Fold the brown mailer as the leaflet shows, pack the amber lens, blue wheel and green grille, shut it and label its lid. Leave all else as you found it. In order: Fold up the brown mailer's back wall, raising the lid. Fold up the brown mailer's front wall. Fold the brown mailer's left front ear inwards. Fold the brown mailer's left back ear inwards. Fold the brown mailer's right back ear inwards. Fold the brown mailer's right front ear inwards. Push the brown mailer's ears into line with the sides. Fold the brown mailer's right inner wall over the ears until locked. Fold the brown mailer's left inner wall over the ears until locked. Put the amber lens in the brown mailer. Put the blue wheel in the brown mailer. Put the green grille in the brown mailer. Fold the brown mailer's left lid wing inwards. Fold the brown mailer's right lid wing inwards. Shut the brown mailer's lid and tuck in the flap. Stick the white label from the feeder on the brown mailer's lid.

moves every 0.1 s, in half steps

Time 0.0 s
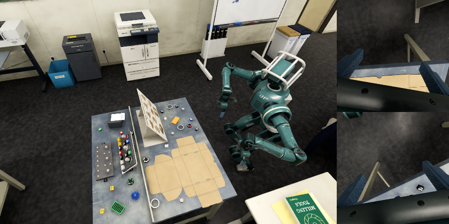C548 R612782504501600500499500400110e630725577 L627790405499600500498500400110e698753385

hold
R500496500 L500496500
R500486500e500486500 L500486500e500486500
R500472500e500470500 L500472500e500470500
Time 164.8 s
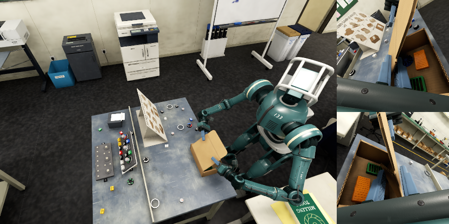C548 R572782432501525403431430481029e631782528 L579781397452524584568571519008e679770334

R495476568512520481472
R495468559522520478500
R494462541532512479500
R494454517540500486500
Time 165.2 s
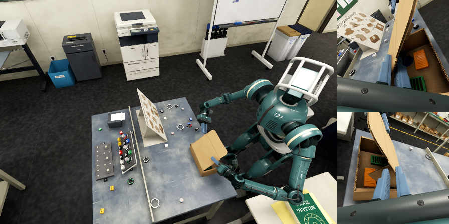C548 R571775444494540408420443480008e629775540 L579781397452524584568571518008e679770335

R495450499544492493500
R501450481545490494500 L502504499
R510454466544492493500
R526466441535500493500
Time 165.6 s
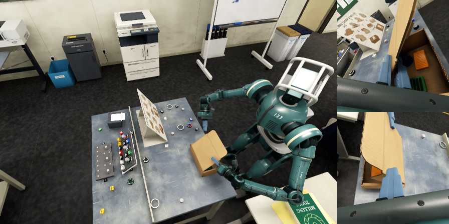C548 R571765441502567426420457459000e611762534 L579781397452524584568571518008e679770335

R540480417525506495500
R547490406516510495500
R550494404511512496500
R550494404511512496500
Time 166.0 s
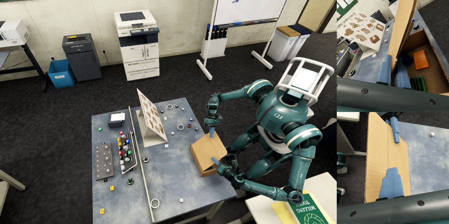C548 R580762422500577437416466458000e602759517 L579781397452524584568571518008e679770335

R550494406512510497500
R552500414509510499500
R554510429505510501500
R550522462498508508500
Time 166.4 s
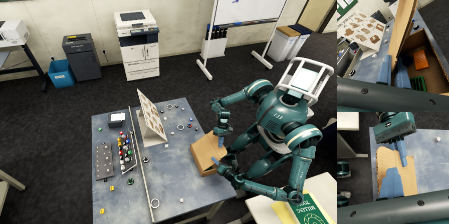C548 R591762405496582443412470462000e599758499 L579781397452524584568571519008e679770335

R542534492493506516500
R533548509489506520500e528540539
R525556507485506522500e533544545
R511562503484506523500e539546547
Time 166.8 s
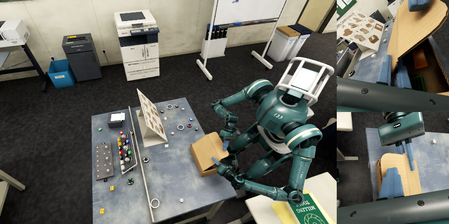C548 R598770404481575437416454470000e604765504 L579782397452525584567572517008e679770335

R497564499485506525500e553556539
R478558494486506527500e558558529
R470548492486504524500e551546524
R474532494491502517500
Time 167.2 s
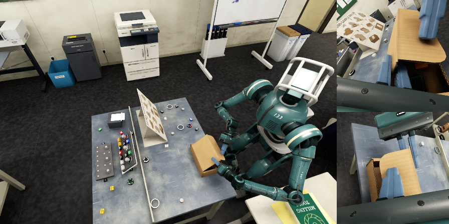C548 R595781403465562429426436480000e614776511 L579782397452525584568572518008e679770334

hold
hold
hold
R488526500502498496500 L506504503501500506500
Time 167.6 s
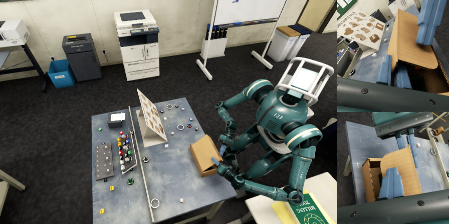C548 R594782403463559428428433482000e616777512 L579782397452525584568572518008e679770334

R484544500504496495500 L510512506497500515500
R488550503 L516518507494500522500
R498548504 L517522506494500526500
R503544505 L518526508494502529500
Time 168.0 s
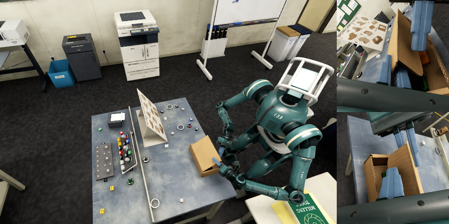C548 R593790403466561428427435480000e618778514 L581785398447521582555582515008e684774337

R507540505e512508509 L517528506494502529500
R510534506 L515530505494502529500
R513526506 L515530505494502529500
R517512509 L512530505493502525500
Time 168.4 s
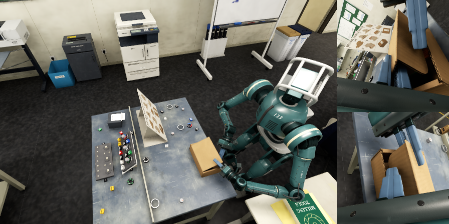C548 R597797404466561429426435479000e621780516 L584790399444513582535593509008e689780343

R518494511e521512504 L509528504493502520500
R507466517e516510504 L506520503495500512500
R493444525502500499500 L503510501500500504500
R472444532509500495500
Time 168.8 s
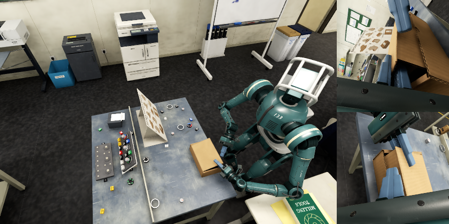C548 R598790407466562429427435479000e623781517 L585793399443510581525597506008e691783346

R456458535518498492500
R443486533526496489500
R439510531530496487500
R459530521523496489500
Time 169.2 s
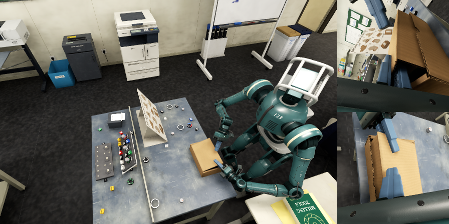C548 R588787414472575440423445468000e613773516 L585793399443510581525597506008e691783346

R484534512512498493500
R499526505
hold
hold
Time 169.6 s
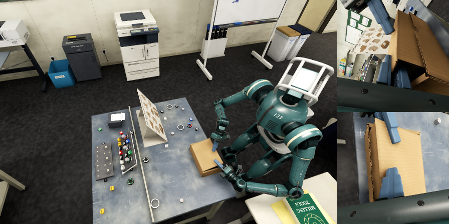C548 R586791415475578443422449464000e612773516 L585794399443510581525597506008e691783347

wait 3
L499502498
hold
hold
L499498498502500496510
L501492497502500496509
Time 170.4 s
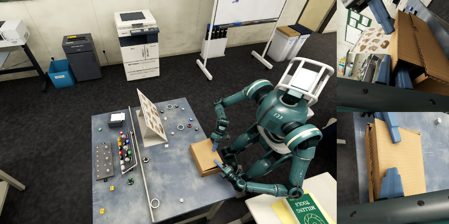C548 R586791416475579443422449464000e612773516 L585794399443510581526596506016e691783347

L511490482
L524490465
L534492450e533480474
L538490446
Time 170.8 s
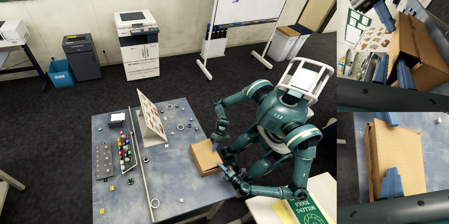C548 R586791416475579443422449464000e612773516 L590792391443510581526596506017e695780343

L539480440
R500504500 L542474441
R500510500 L534472450
R503516501 L524476465
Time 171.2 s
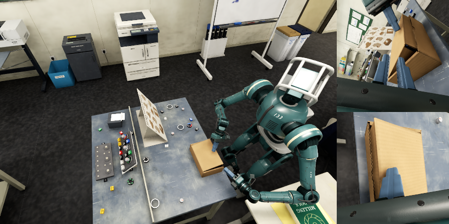C548 R586792416475579444422449464000e612773516 L598787380443510581526596506017e704775337

R503522501 L513486483
R504526502e505504509
R504528502
R503526501
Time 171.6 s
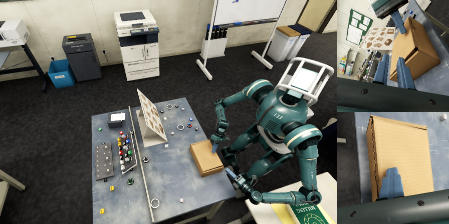C548 R587797416475579444422449464000e614774518 L599785379443510582526596507017e705774336

R502524499
R502520499
R502512499 L499500498
hold
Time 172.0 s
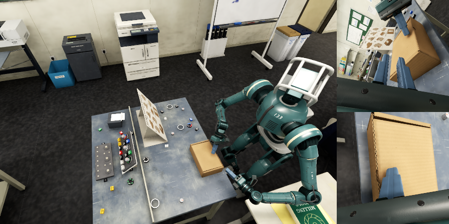C548 R587800416475578443422449464000e615775518 L599785379443510582526596507017e705774336

hold
hold
R501480502
R502456508502496499500
R502446536509486504500
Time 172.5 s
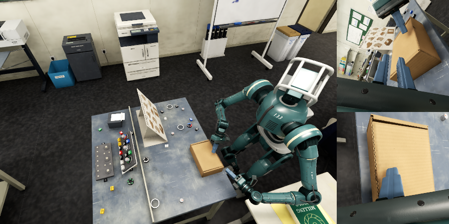C548 R587796417476579444422449463000e614774518 L599785379443510582526596507017e705774336

R505454571517476506500e477452555
R507470595521466509500e485444578
R507482607525462511500e496444585
R508490609525462511500e507446584
